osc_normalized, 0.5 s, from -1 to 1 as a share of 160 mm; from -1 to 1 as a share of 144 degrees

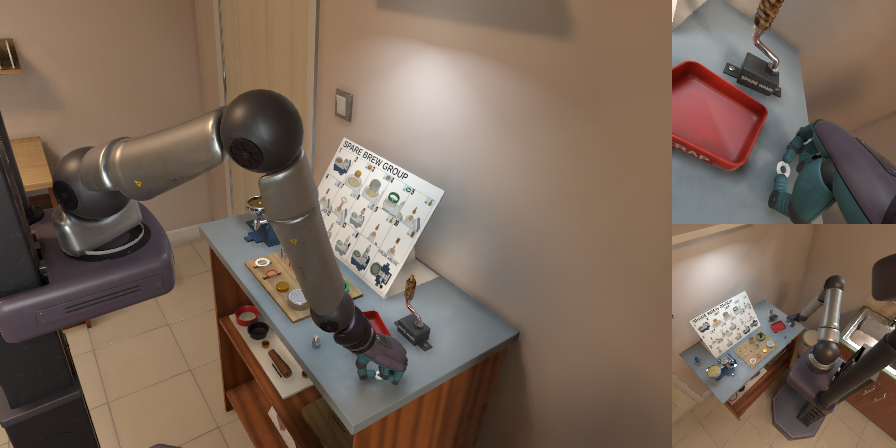R 450 -313 -3, 0 1 -100, 91 -40 0, 8, tips 18 30 107, 18 61 108, 6 45 65, -10 41 58, -22 41 53. Base. Camera -29 -757 713, 53 69 -49, 81 -58 6

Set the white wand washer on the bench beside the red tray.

[0.000, 0.000, 0.000, 0.000, 0.000, 0.000, 0.62, -0.008, -0.069, 0.018, -0.013, 0.096, 0.009, 0.000, -0.004, 0.013, 0.001, -0.001, 0.013, -0.004, 0.005, 0.008, 0.000, 0.000, 0.000]
